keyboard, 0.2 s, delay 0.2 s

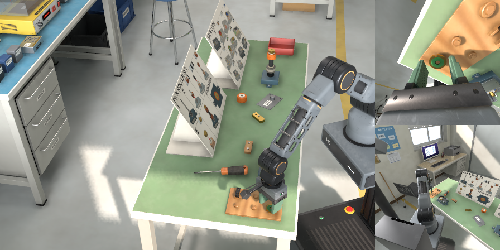R 212 1272 1180, 1 100 1, -59 0 81, 48. Base. Camera 2142, -3 61 79, 100 5 0

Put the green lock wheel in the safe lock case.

> f8 q1
